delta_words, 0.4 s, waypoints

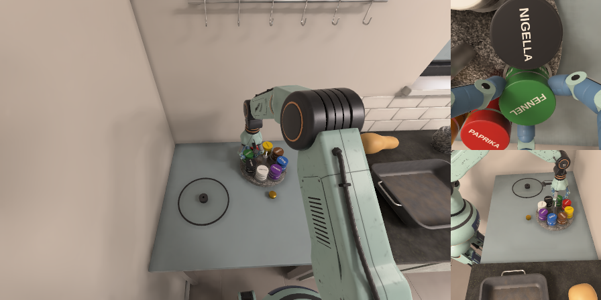R 111 614 542, 1 100 1, -91 0 42, 43, tips 0 -28 145, 26 16 145, -25 15 145. Base. Camera 693, 0 74 68, 100 0 0

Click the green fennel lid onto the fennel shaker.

R up 3 tipaway 0 close 14t500530485i462478476m536479476 B500500500
